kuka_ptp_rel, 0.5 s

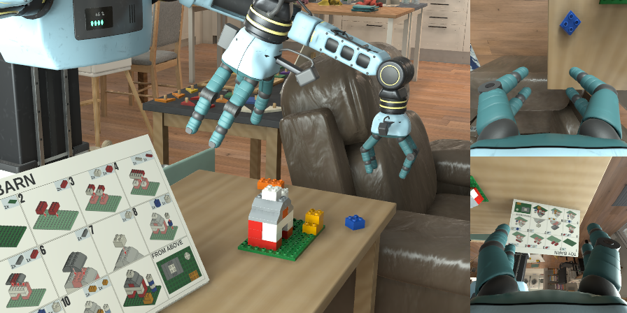R joints 106 24 -116 52 120 -106 108, 531 -235 381, -39 -4 -92, 10 -99 0, 112, tips 19 -66 131, 19 66 131, -19 66 131, -19 -66 131. L joints 61 48 -78 49 81 -70 7, 543 443 122, 0 1 -100, -100 -10 0, 60, tips 19 38 131, 19 -38 131, -19 -38 131, -19 37 131. Torso joints 794. Base. Camera 1029 -1032 626, -50 81 -30, 85 52 1

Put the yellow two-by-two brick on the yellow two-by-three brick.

END
